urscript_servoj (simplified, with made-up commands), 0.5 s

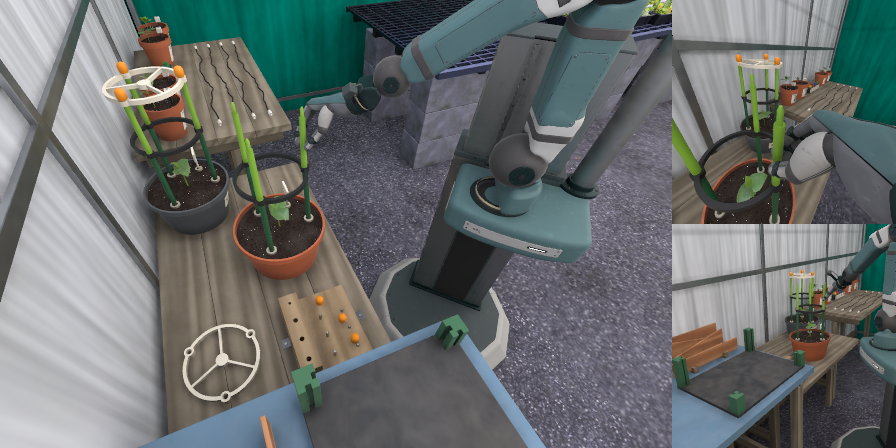R joints 78 -8 136 0 51, 196 -451 373, 54 -28 -79, -44 -90 2, 9, tips 15 34 125, 25 58 126, 6 58 125. Torso joints 511. Base. Camera 756 -117 813, -61 -28 -74, -42 91 1
servoj([1.3534, -0.1391, 2.3751, 0.0023, 0.8908])
rq_move(232)
set_thumb([0.015, 0.034, 0.125])
set_index([0.025, 0.058, 0.126])
set_middle([0.006, 0.058, 0.125])
set_torso([0.511])
set_base([0.000, 0.000, 0.0000])

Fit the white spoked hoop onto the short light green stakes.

servoj([1.4050, -0.2059, 2.3860, 0.0577, 0.8957])
rq_move(168)
set_thumb([0.015, 0.023, 0.124])
set_index([0.024, 0.070, 0.125])
set_middle([0.006, 0.070, 0.125])
set_base([0.000, 0.000, 0.0002])
